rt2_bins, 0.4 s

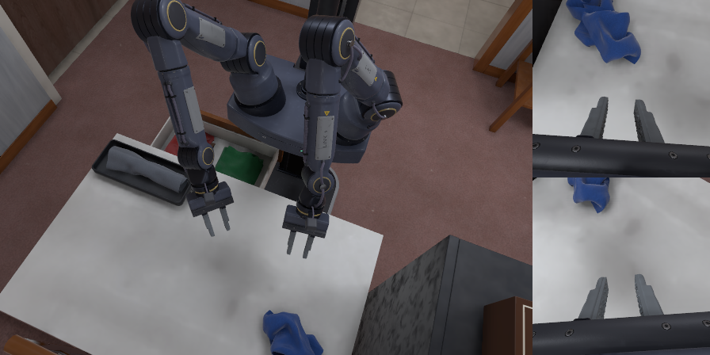R 519 -81 960, 42 41 -81, 70 -72 0, 34. L 500 139 960, 58 7 -81, 13 -99 1, 33. Base. Camera 829 126 1940, -45 -13 -88, -36 93 5

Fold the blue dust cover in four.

0 128 128 128 128 128 128 177 128 128 128 128 128 128 179 143 170 128
